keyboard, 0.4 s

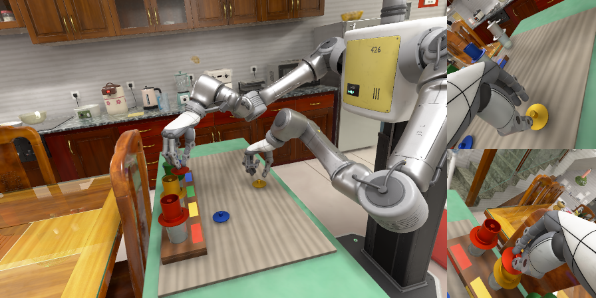R -157 279 636, -13 99 -11, -76 -17 -62, 3, tips 17 41 134, 26 62 135, 6 59 135, -11 46 60. L 84 416 791, -5 100 3, 85 6 -52, 27, tips 15 -29 134, 25 -72 136, 7 -72 135, -11 -43 71. Base. Camera 485, -4 37 93, 99 11 0

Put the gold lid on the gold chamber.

R> a11 f1 s82 q1 j1 x3 thumb 0 1 0 L> s1
